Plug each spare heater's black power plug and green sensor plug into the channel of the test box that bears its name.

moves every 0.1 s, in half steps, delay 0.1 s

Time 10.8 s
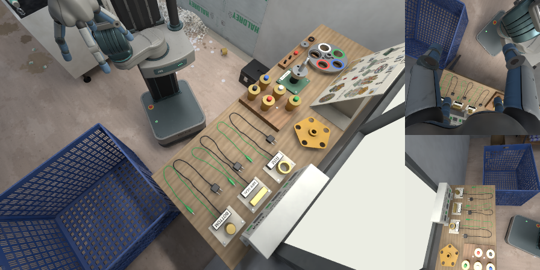C567 R418602365500600500591500542160t500407658i593500658m500593658r407500658e398575423

hold
B505500500
B518500500
B533500500
B543500500
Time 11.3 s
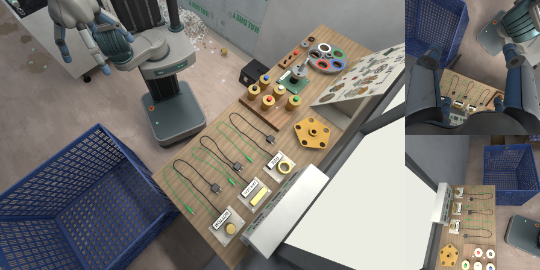C567 R420602361500600499591500542160t500407658i593500658m500593658r407500658e400575420

B544500500
B536500499
B521500499
hold
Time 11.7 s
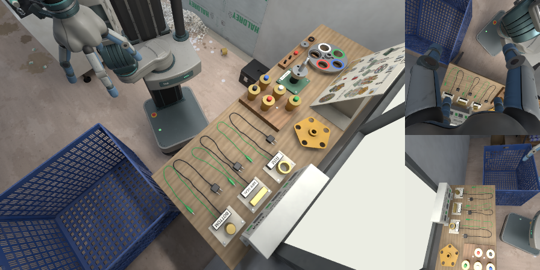C567 R428602344500600500591500542160t500407658i593500658m500593658r407500658e407575404

hold
hold
hold
hold
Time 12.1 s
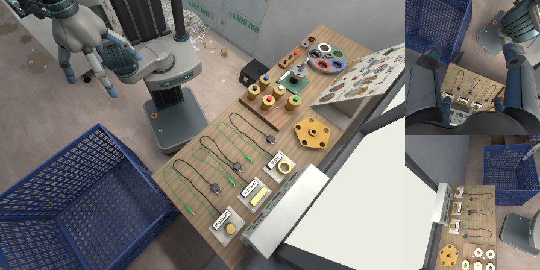C567 R427602344500600500591500542160t500407658i593500658m500593658r407500658e408575402

hold
R507506489498508500500t500506500i494500500m500494500r506500500
R513512476496518499500t500512500i488500500m500488500r512500500
R523520461496528499500t500511500
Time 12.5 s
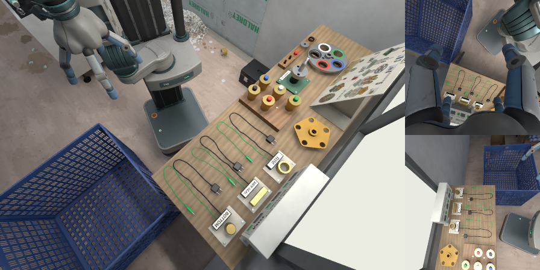C567 R428603343500600499592500538160t500410658i590500658m500590658r410500658e408575402

R530526452494536497500t500511499i489500499m500489499r511500499
R539534439491544495500t500511500i489500500m500489500r511500500
R544538432489550493500t500511500i489500500m500489500r511500500
R548542432489554491500t500512500i488500500m500488500r512500500
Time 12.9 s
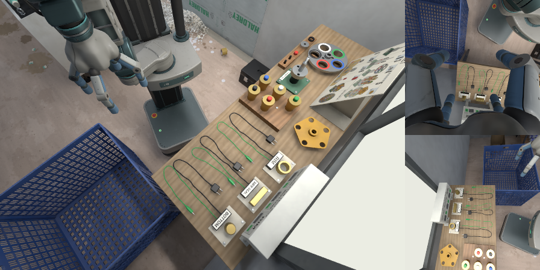C567 R435609331502600494599499511131t500426658i576500658m500576658r424500658e411575397

R550542433491556489500t500511500i489500500m500489500r511500500
R553542437490556487500t500511500i489500500m500489500r511500500
R553542439490554487500t500512500i489500500m500489500r511500500
R555542441492554485500t500512500i489500500m500489500r511500500
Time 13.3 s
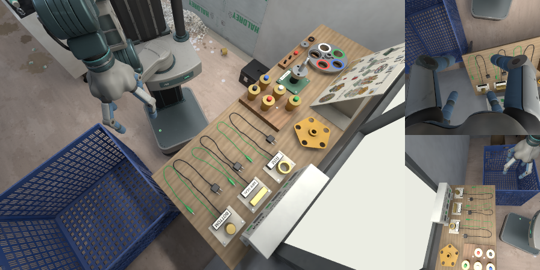C567 R446618317505599486595491471105t500439658i563500658m500563658r437500658e416575391

R556542445492554483500t500512500i488500500m500489500r512500500
R554544449494554481500t500511500i488500500m500488500r512500500
R557542453496554480500t500505500i489500500m500489500r511500500
R559544454497554478500t500504500i495500500m500494500r505500500
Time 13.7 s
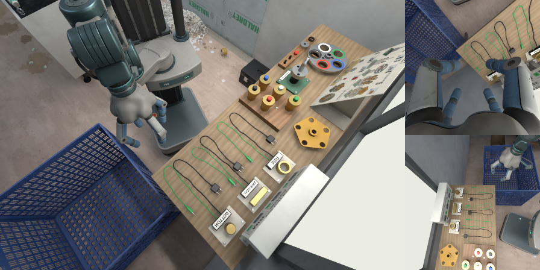C567 R457627306510597479575479437077t500454658i550500658m500550658r450500658e420575384

R561544456497552476500m500498500
R560542460497552476500t500507498i492500498m500492498r508500498
R560542462499552476500t500501500i498500500m500498500r502500500
R560542466501552474500
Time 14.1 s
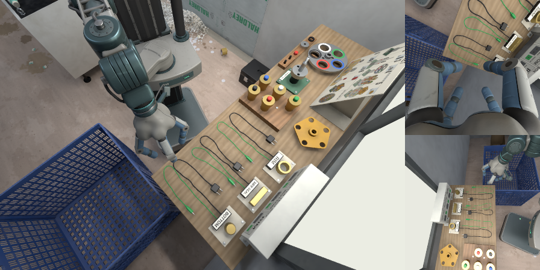C567 R470636296516595473541469414065t500459657i543500657m500543657r457500657e424576378

R559542468502552471500
R559542472504552471500
R562542476504552471500
R560540478506552469500e517512478
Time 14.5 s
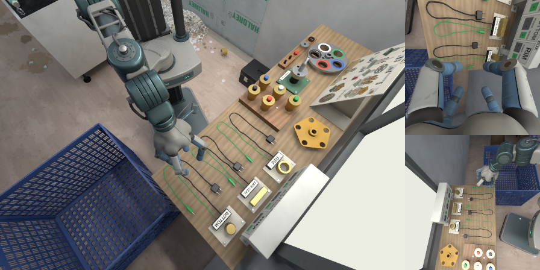C567 R483645290523592468499468405068t500457658i544500658m500544658r456500658e430578372

R558538483508550467500
R557538485508550467500
R561538486510550467500
R561538490512548466500
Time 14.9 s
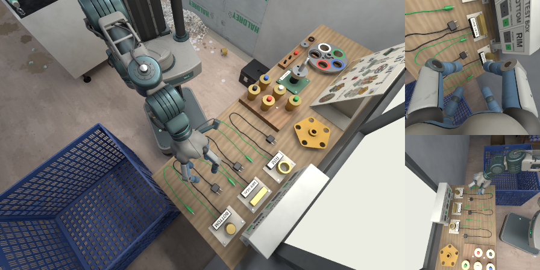C567 R496653286531588464458478412068t500457658i544500658m500544658r456500658e434580368

R558536493514548466500
R556536495516548464500
R554536497516548464500
R553534501518548464500
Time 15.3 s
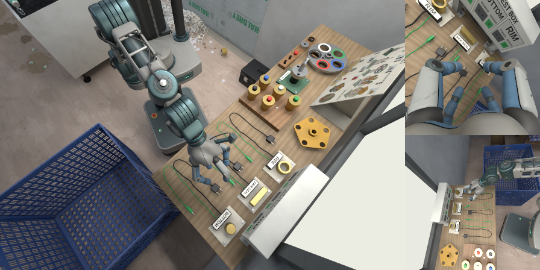C567 R508661284539583461427502432068t500457658i544500658m500544658r456500658e440583364

R553532503520546463500
R549530506518542466500
R541526505516538468500
R533520506515532474500
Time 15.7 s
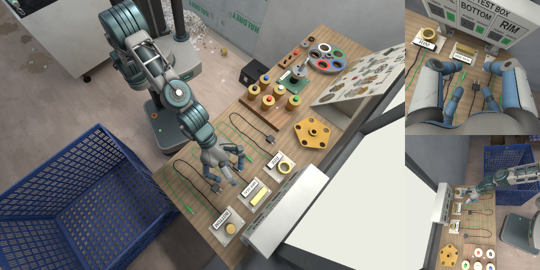C567 R519668285546578458413530460068t500457658i544500658m500544658r456500658e446585361

R525514505513524478500
R519512504510516485500
R510508503507512489500
R506504501503508494500
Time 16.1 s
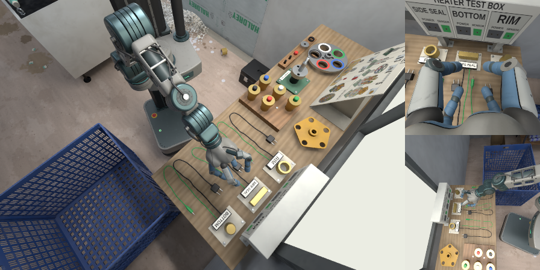C567 R524671286550575457414545478068t500457658i544500658m500544658r456500658e449586360

R504502501
hold
hold
hold
R496520502498500498500t500512500i487500500m500487500r513500500e496510499
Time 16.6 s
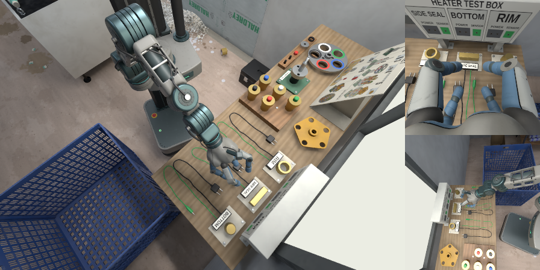C567 R525671286550574456414547481068t500457658i544500658m500544658r456500658e449586360

R493544505497502494500
R487568506495504493500t500513500i487500500m500487500r513500500
R485578508493504491500t500505498i492500497m500492497r508500497
R487572508493502491500t500515494i477500490m500477490r523500490
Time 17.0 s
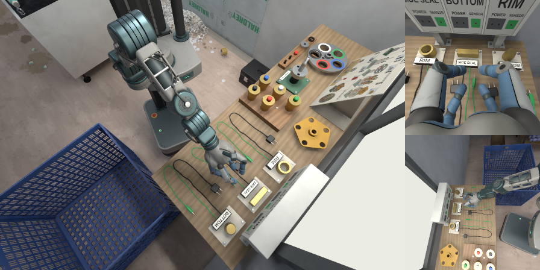C567 R523682287552571453415550481042t500470658i531500658m500531658r469500658e450589358

R489556505495502493500t500505498i492500497m500492497r508500497
R494536503496502497500t500512496i483500493m500483493r517500493
R496520502t500493504i509500505m500509505r491500505
R498508500i510500505m500510505r490500505
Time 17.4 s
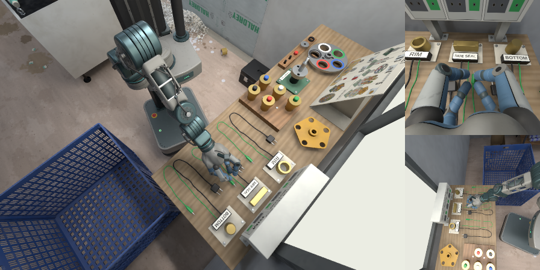C567 R521692288555567450417553480016t500481654i515500652m500515652r485500652e452594355

hold
R500500500t500497501
Rm500503501
hold
R501504496502504500500t500501500
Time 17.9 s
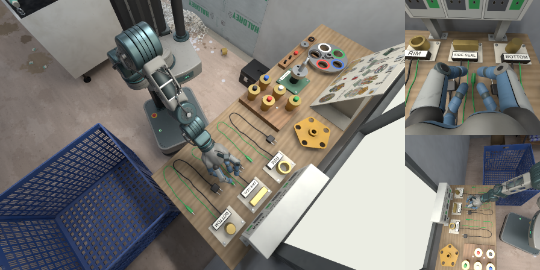C567 R521693288555567450417552480036t500472658i527500657m500527657r473500657e453595355

R505510491502510500500
R508518487502518502500
R512522482502524504500
R514522480504526503500
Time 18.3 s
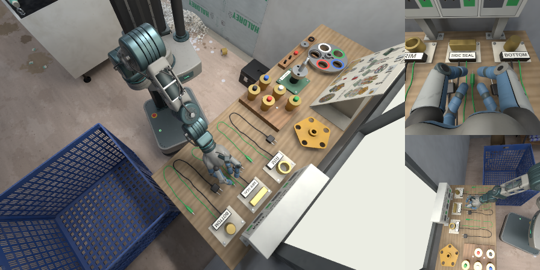C567 R522695286551568447416553487036t500473658i527500657m500528658r473500657e456596354

R510522483504522503500
R507522489502516504500
R501524496500508502500
R500520498
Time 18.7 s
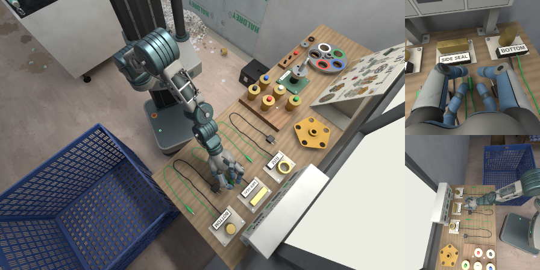C567 R524700282540571442414551502036t500473658i527500657m500528658r473500657e465599354

R496512497
R495506495
R495504495
R495504495
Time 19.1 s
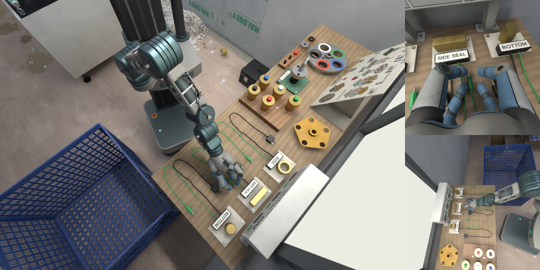C567 R523703282540570441414551502036t500473658i527500657m500528658r473500657e466601352

R496504497m500499500
Rm500501500
Rm500501500
hold
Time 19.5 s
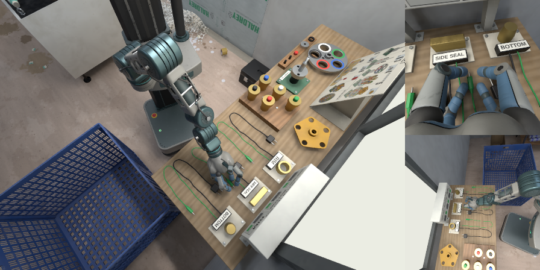C567 R523703281540570441414551502035t500473658i527500657m500527657r473500657e466601352

hold
R498506502500494500500t500506500i490500501m500491501r509500501
R499510504500488500500i490500501
R499510504500486500500t500506500i495500500m500496501r504500501
R500510504500488500500t500505500i496500499m500497500r499500500
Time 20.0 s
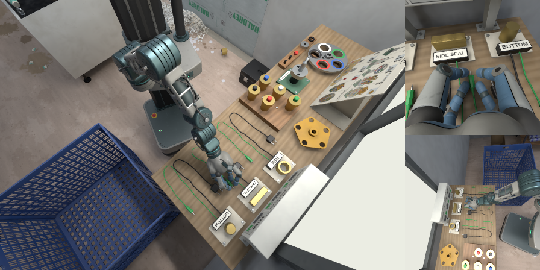C567 R522704282542570443414551499025t500477658i521500658m500520657r480500658e464601351

Rt500503498i495500497m500496497r505500497
R500512504t500503498i492500497m500493497r507500497
Ri494500497m500494497r507500497
R500510504
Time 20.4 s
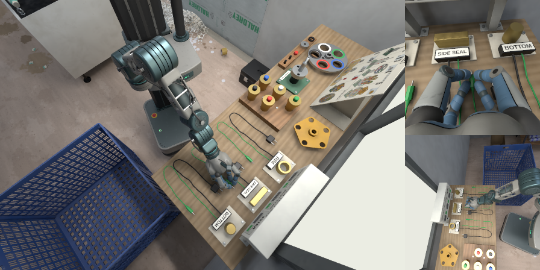C567 R522704282545570444414551494018t500482656i516500656m500519657r481500657e463602350

hold
hold
R500506504
R500500504
R500490504
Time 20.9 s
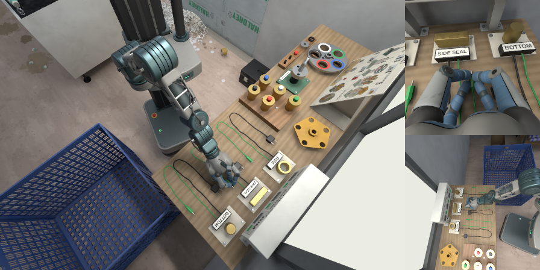C567 R522704282545570445414551494017t500483656i512500654m500519657r481500657e463602350

R502478504
R504468500
R502466500
R500472500
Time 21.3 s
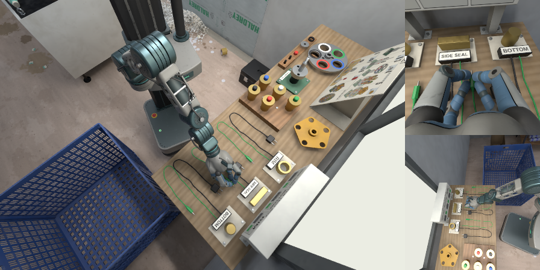C567 R523700282545570445414551494018t500483656i512500654m500519657r481500657e461599352

R500476500
R500486500
hold
hold
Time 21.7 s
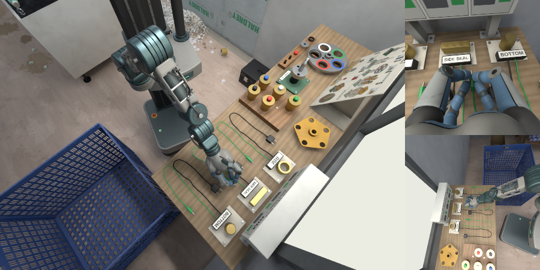C567 R522695282545570445414551494018t500483656i512500654m500519657r481500657e460596353

R511476505500498500500e491496511
R523448509
R542424513500498500500
R560420515500496500500
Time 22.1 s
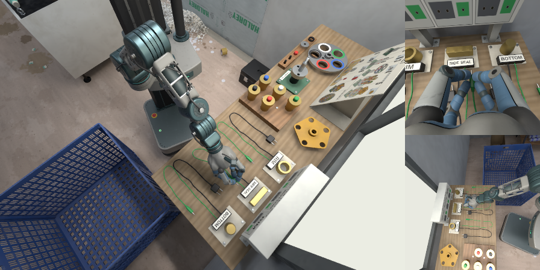C567 R525688284546570445414551493018t500483656i512500654m500519657r481500657e458595356

R580432512
R594450510500498502500
R606464511
R604474509498498500500
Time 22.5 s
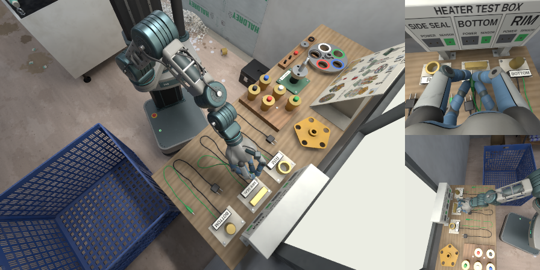C567 R543675286546571447414550492018t500483656i512500654m500519657r481500657e464591360

R584482495
R564492482
R542498479
R523498487
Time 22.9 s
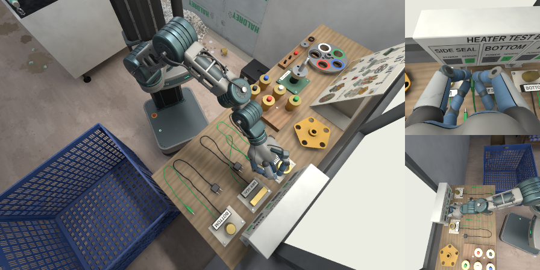C567 R560672285546571447414550491018t500483656i512500654m500519657r481500657e477595359

R507498493
R502500498
hold
hold
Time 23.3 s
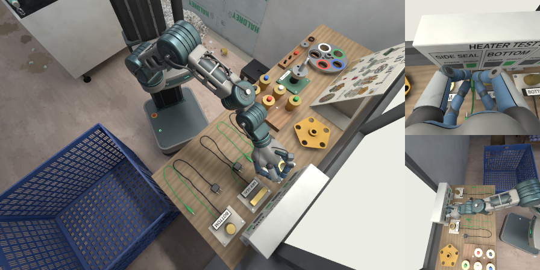C567 R562672283547570446414550491018t500483656i512500654m500519657r481500657e479597358

hold
hold
hold
hold
